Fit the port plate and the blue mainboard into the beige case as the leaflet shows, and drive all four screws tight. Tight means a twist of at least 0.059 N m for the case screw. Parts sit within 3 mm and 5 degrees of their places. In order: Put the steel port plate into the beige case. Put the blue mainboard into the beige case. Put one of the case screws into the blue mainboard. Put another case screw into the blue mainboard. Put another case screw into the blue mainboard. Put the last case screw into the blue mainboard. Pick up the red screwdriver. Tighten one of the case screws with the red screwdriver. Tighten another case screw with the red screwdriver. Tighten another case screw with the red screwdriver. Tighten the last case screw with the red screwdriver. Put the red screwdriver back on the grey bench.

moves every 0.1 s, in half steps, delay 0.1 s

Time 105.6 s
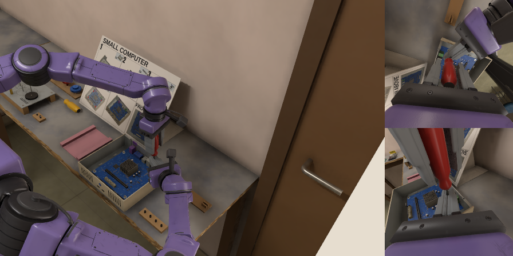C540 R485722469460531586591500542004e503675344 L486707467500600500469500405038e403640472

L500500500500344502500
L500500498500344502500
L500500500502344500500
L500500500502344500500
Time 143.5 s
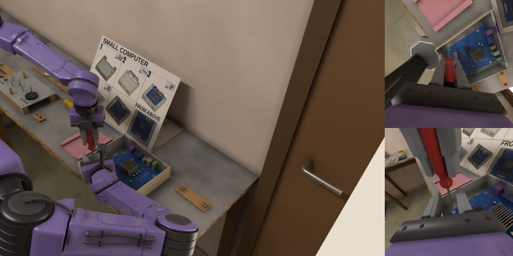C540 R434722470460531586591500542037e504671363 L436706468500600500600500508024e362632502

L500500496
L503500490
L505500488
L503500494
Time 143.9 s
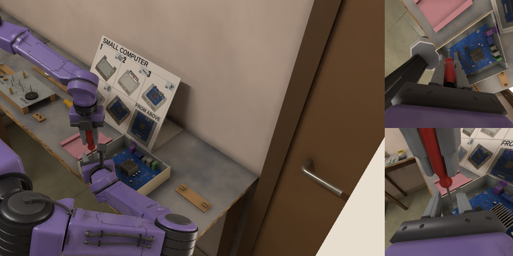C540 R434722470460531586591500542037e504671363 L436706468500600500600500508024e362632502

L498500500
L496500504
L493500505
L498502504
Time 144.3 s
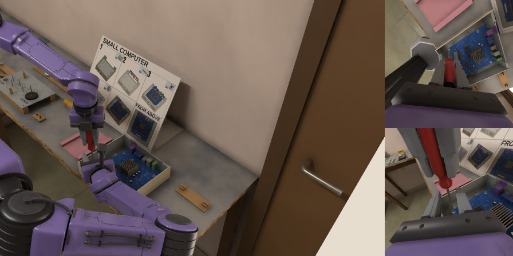C540 R434722470460531586591500542037e504671363 L436706468500600501600500508024e361632502

L500504498
L502504496
hold
hold
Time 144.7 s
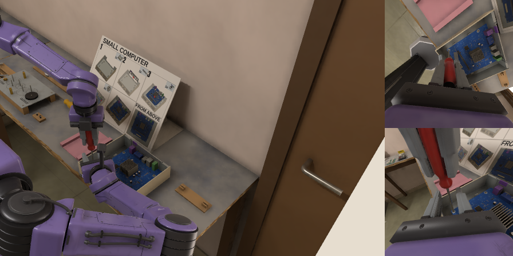C540 R434722470460531586591500542037e504671363 L436707468500600500600500508024e361632502

hold
hold
L500500498498546500500
L500500498498592500500
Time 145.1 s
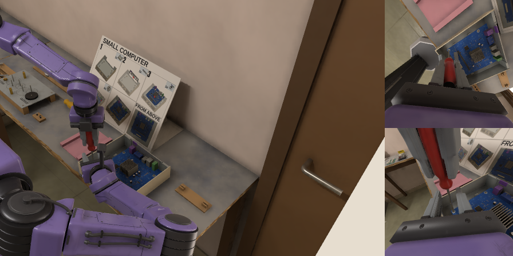C540 R434722470460531586591500542037e504671363 L436707468500600501600500508024e362632502

L498500496498634500500
L498502496498648500500
L496502496498654500500
L496502496498656500500
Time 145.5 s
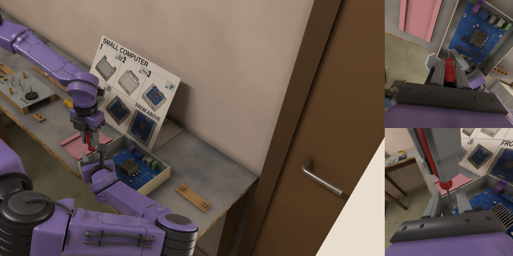C540 R434722470460531586591500542037e504671363 L436707468500600501577501437024e362630501

L496502496496656500500
L496502496496656502500
L494502497496656502500
L494502497498656502500
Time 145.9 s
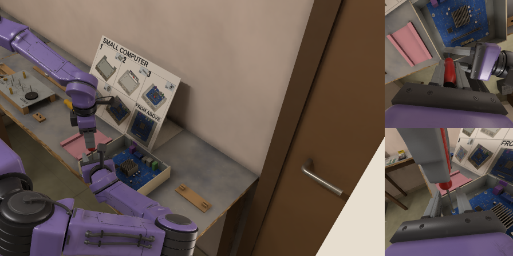C540 R434722470460531586591500542037e504671363 L435707468501600501505501400024e362627500

L494502497498656502500
L494502499498656504500
L494502499498656504500
L494502501498656504500
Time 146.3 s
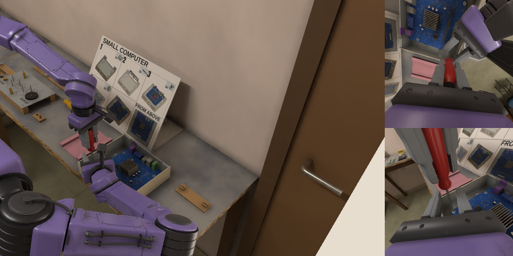C540 R434722470460531586591500542037e504671363 L435707468501600501437502422024e362626500

L494502501498656504500
L494502501500656504500
L496502502500656504500
R498498500500500500470 L496502502500656504500
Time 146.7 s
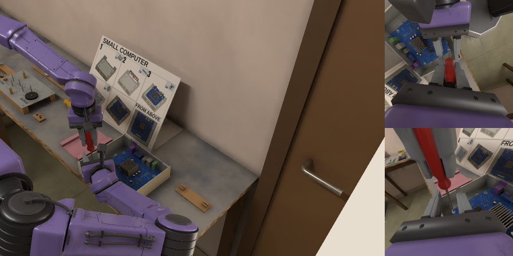C540 R434722470460531586591500542037e504671363 L435707468502600500400502495024e361625500

L498502504502656504500
L498502504502656504500
R500500500 L500502504502656504500
L500502504502648502500
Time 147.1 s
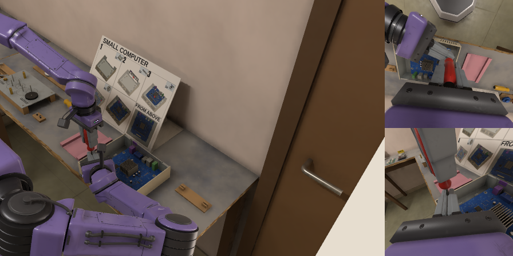C540 R434722470460531586591500542005e504671363 L435707468501600500437501578024e362624499

L498502504502612502500
L498502502502568502500
hold
hold
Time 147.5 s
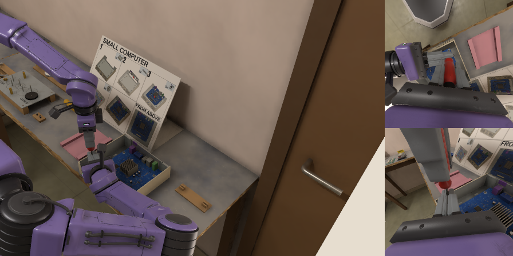C540 R434722470460531586591500542005e504671363 L435707468501600500479501598024e362623499

hold
hold
hold
L498502504502500502515
L498502504502500502514
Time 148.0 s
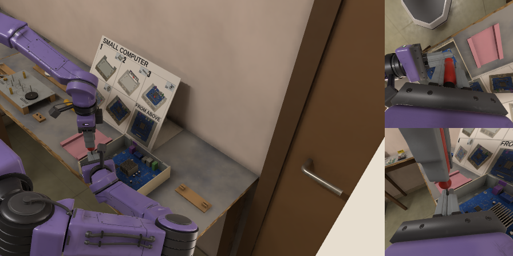C540 R434722470460531586591500542005e504671363 L435707468500600500482500598024e362623499

hold
L500500500500500500500
L500498498500474500500
L498498498500430500500
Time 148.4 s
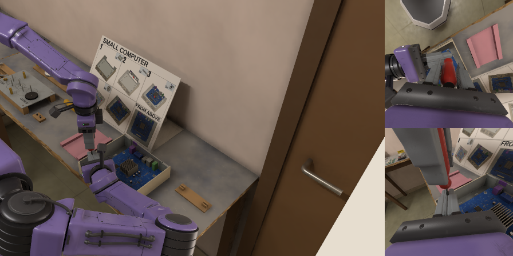C540 R434722470460531586591500542005e504671363 L435707469500600500482500598038e362623499

L498498498500386500500
L498498498500360500500
L500500498500348500500
L500500498500346500500
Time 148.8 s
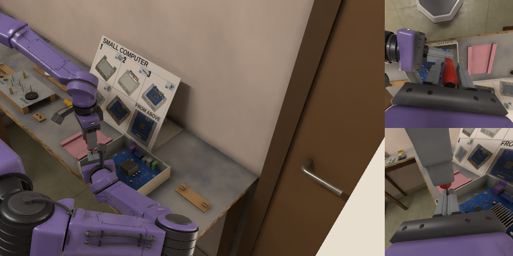C540 R434722470460531586591500542005e504671363 L435707469500600500432500573038e362624499

L500500500500344500500
L500500500500344500500
L498500498500344500500
L498500498500344500500
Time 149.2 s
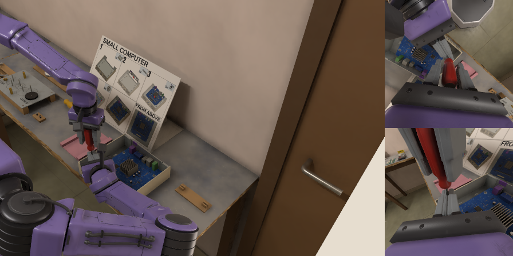C540 R434722470460531586591500542005e504671363 L435707468500600500400500510038e362625499

L498500498500344500500
L500500498500344500500
L500498498500344500500
L500498500502344502500
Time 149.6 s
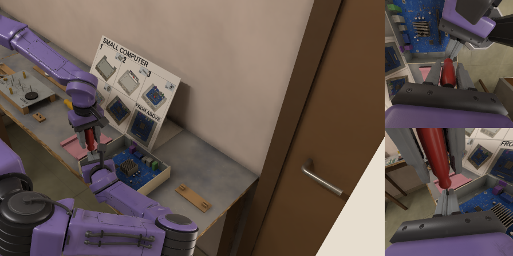C540 R434722470460531586591500542005e504671363 L435707468500600500426500433038e362626500

L500500500502344502500
L500500500500344502500
L498500500500344500500
L498500500500344500500
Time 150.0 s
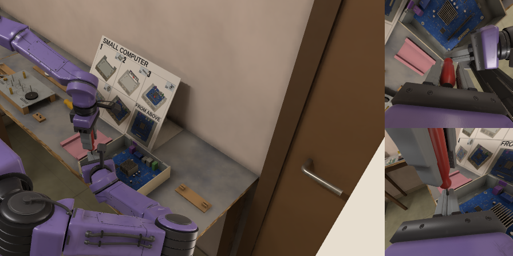C540 R434722470460531586591500542005e504671363 L435707468500600500511500401038e362628501

L498500500502344500500
L500500500502344500500
L500500500502344500500
L500500500500344500500
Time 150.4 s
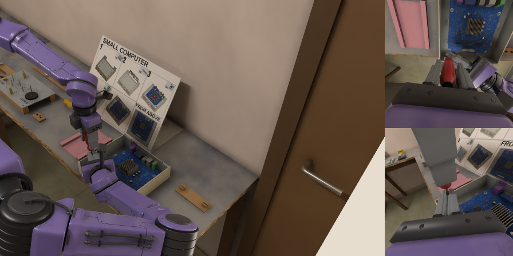C540 R434722470460531586591500542005e504671363 L435707468500600500574500433038e361629501

L500500500500344500500
L500500500500342500500
L500500500500354500500
L500500500500376500500
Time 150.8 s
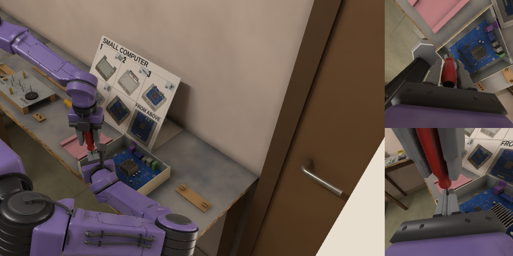C540 R434722470460531586591500542005e504671363 L435707468500600500599500510038e361632502

L498500498500410500500
L498500500
L498500500500476500500
L500498500
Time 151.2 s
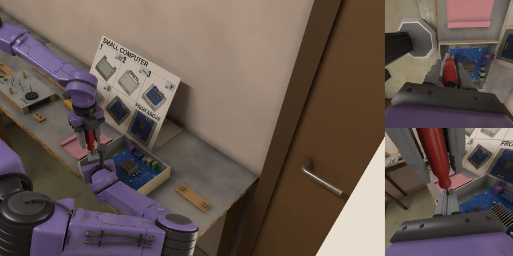C540 R434722470460531586591500542005e504671363 L435707468500600500578500562038e361633503

hold
hold
L500500500500500500474
hold
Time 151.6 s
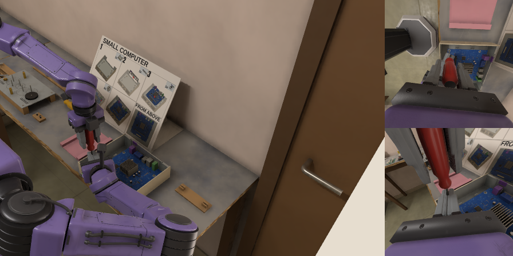C540 R434722470460531586591500542005e504671363 L435707468500600500576500565035e361634503

hold
hold
L498500500500524500500
L498502500500570500500
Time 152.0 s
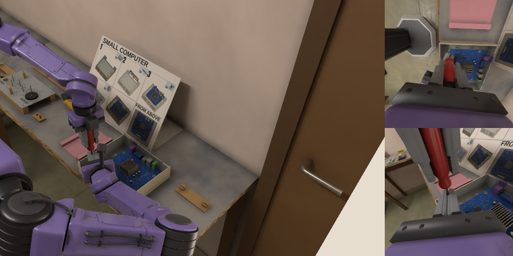C540 R434722470460531586591500542005e504671363 L435707468501600500577499564025e361633503

L498502500500612500500
L500502498500640500500
L500502498500650500500
L500502498500654502500
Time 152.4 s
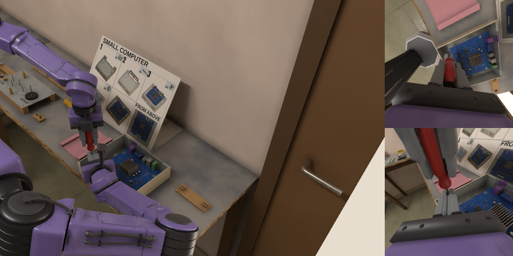C540 R434722470460531586591500542005e504671363 L435707468501600500599499515025e361632502

L498502498498656502500
L498502500498656500500
L498502498498658500500
L498502498498656502500
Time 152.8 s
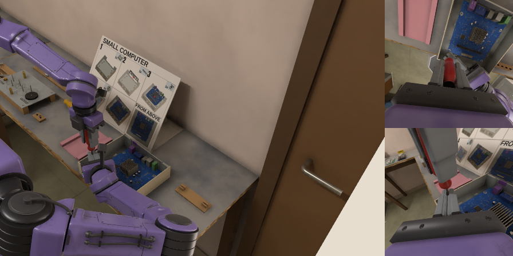C540 R435722470460531586591500542005e504671363 L435707468501600501571500429025e361629501

L498502498498656502500
L498502498498656502500
L498502498500656502500
L498502498500658502500
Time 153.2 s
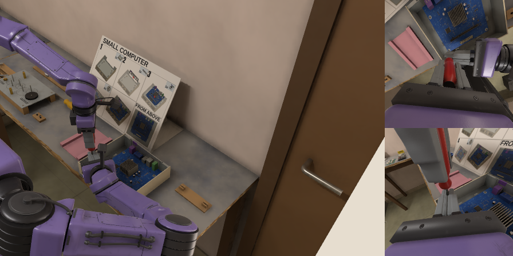C540 R435722470460531586591501542005e504671363 L435707468501600501495501400025e362627500

L496504500500658502500
L496504500498658502500
L496504500498656502500
L496504500500656502500
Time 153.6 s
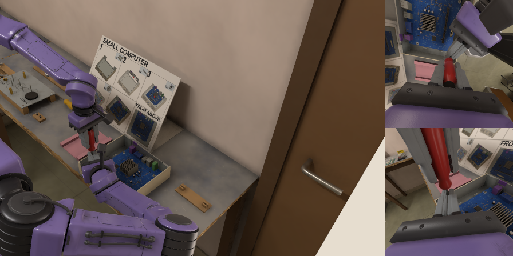C540 R435722470460531586591500542005e504671363 L435707468501600500422501437025e362626500

L498504500500656502500
L498504500500656502500
L498504500500656504500
L498504500500656502500
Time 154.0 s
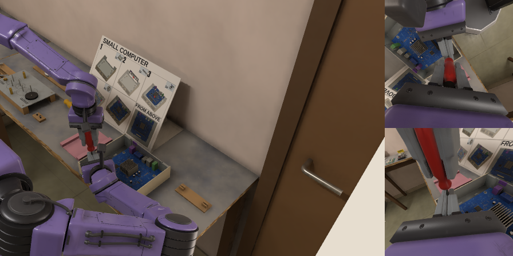C540 R434722470460532586591500542005e504671363 L435707468501600500400501505025e362625499

L496504500500656502500
L496504500500656502500
L496504500500646502500
L498504500500626502500
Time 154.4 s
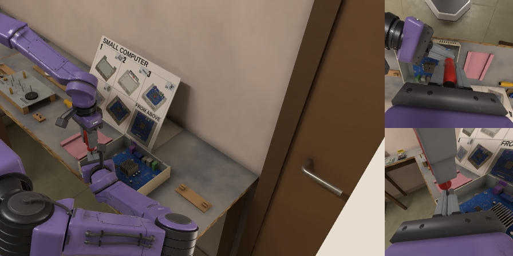C540 R434722470460532586591500542005e504671363 L435707468501600500445500583025e362623499

R500498500500500502497 L498504500500594502500
L496504500500556502500
hold
L496504500500510500500
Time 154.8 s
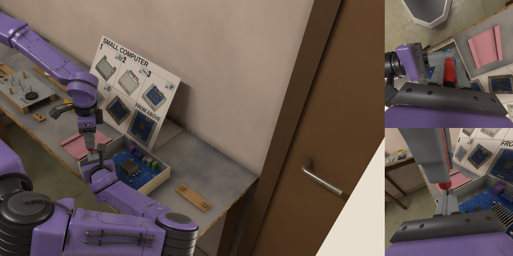C540 R434722470460532586591499542004e504670364 L435707468500600500481500598025e363623498

hold
R500498502502500502509
hold
hold
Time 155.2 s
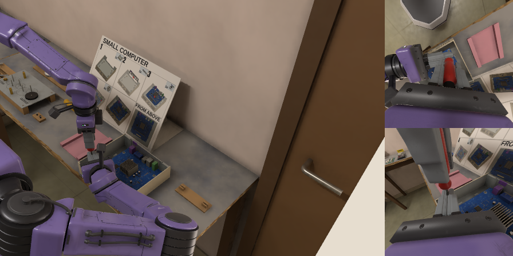C540 R434722470460532586591500542004e504670364 L435707468501600500484500599025e363623498

hold
L498504500500498502514
L498504500500498502513
R498500500
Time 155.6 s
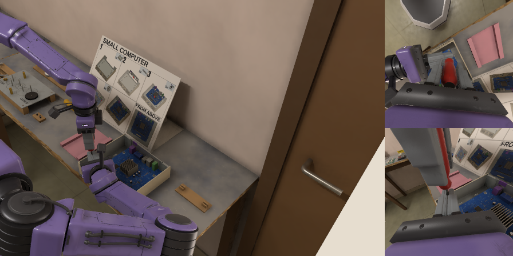C540 R434722470460531586591500542004e504671363 L435708468500600500484500599039e362623498

L500498500500500500500
L500498500500492500500
R498500500 L500498500500454500500
L500498500500408500500
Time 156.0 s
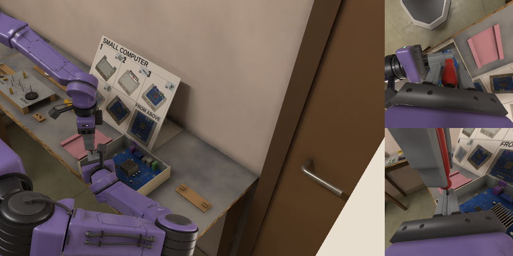C540 R434722470461531587591500542004e504671363 L435708468500600500478500598038e363623498

L500498500500372500500
L500498500500354500500
L498500500500346500500
L498500500500344500500
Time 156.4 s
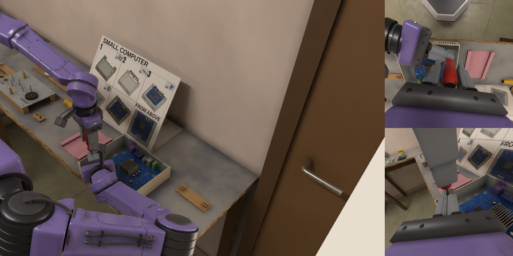C540 R434722470460531586591500542004e504671363 L435707468500600500420500560038e362624499

L498500500500344500500
L500500500500344500500
L500500500500344500500
L500500500500344500500
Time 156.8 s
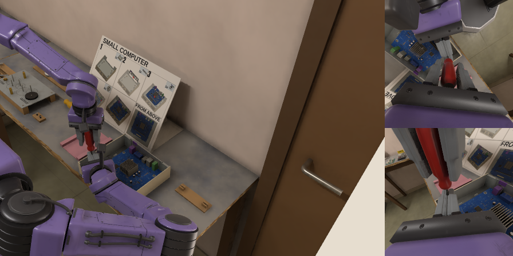C540 R434722470460531586591500542004e504671363 L435708468500600500402500480038e362625499

L500500500500344500500
L500500500500344502500
L500500500500344502500
L500500500500344500500
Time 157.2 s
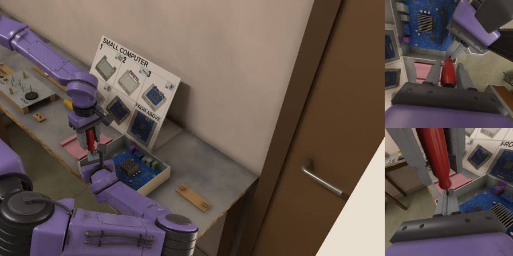C540 R434722470460531586591500542004e504671363 L435708468500600500440500420038e362626500

L500500500502344500500
L498500500502344500500
L498500500500344500500
L498500500500344500500
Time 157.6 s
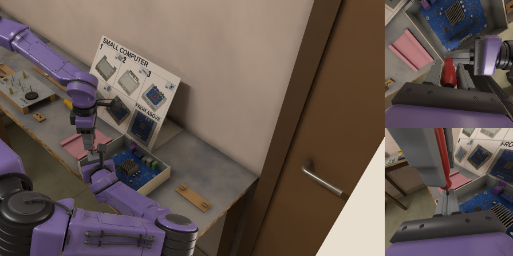C540 R434722470460531586591500542004e504671363 L435708468500600500529500404038e362628501

L500500500500344500500
L500500500500344502500
L500500500500344502500
L500500500500344502500
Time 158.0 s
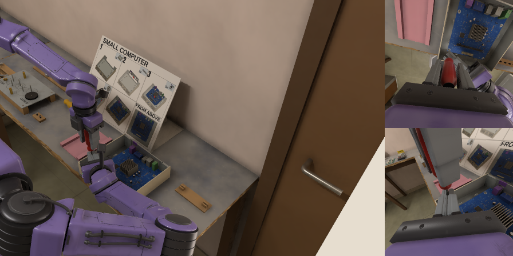C540 R434722470460531586591500542004e504671363 L435708468500600500591500458038e361630502

L500498500502344500500
L498500500502344500500
L498500500502348500500
L498500500500358500500
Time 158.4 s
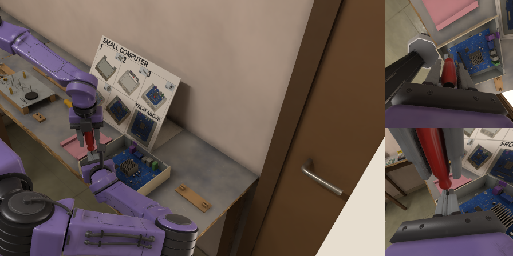C540 R434722470460531586591500542004e504671363 L435708468500600500592500539038e361632502

L500500500500398500500
L500500500500440500500
hold
hold
